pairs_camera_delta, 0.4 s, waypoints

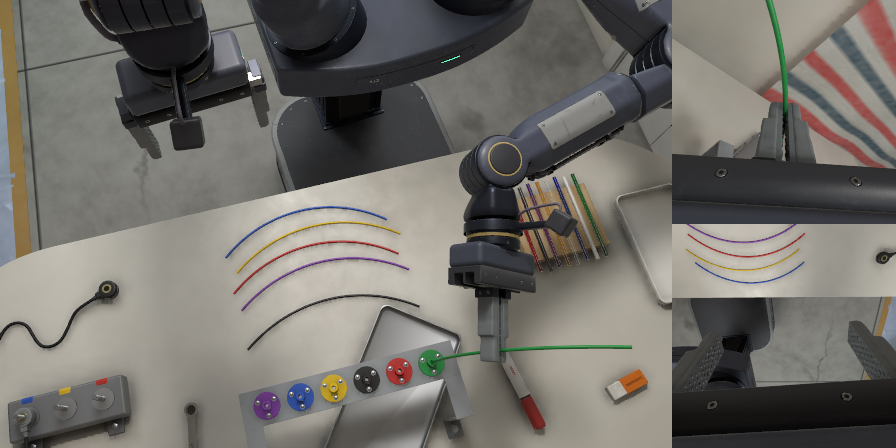R -139 -102 646, 1 34 94, -95 30 -10, 110. L 183 148 693, -5 98 -21, -76 -18 -63, 3. Camera 941, -1 -35 -94

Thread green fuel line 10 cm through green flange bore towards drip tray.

R: position x=+0 y=+0 z=+0 rotation rx=-0.1 ry=+0.0 rz=+0.0 | L: position x=-17 y=+2 z=+17 rotation rx=+0.3 ry=+4.6 rz=-10.4 grip=-3
